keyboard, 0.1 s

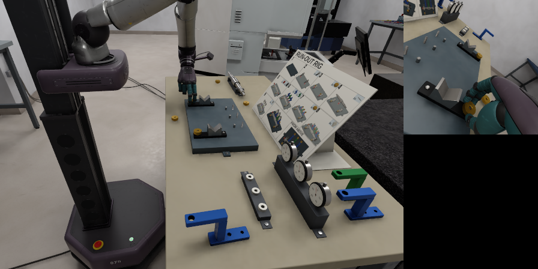R -30 421 919, 2 99 -14, 7 -15 -99, 17, tips 10 37 122, 27 67 126, 8 72 128, -10 40 58, -20 34 61. Base. Camera 1331, 2 55 84, 100 -4 0

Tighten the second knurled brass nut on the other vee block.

> d1 e4 x15
